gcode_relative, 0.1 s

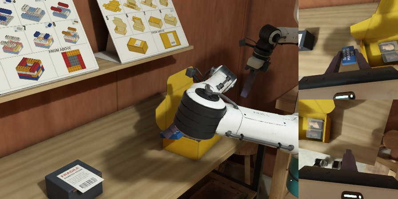R 400 -255 153, 26 0 -97, -1 -100 0, 0. L 486 168 132, 60 1 -80, 2 -100 0, 49. Base. Camera 6 985 618, 53 -76 -37, -82 -58 1

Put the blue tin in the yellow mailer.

T2 G91 G1 X4.5 Y-23.2 Z-3.0 A0.0 B-1.9 C0.3 S47.6
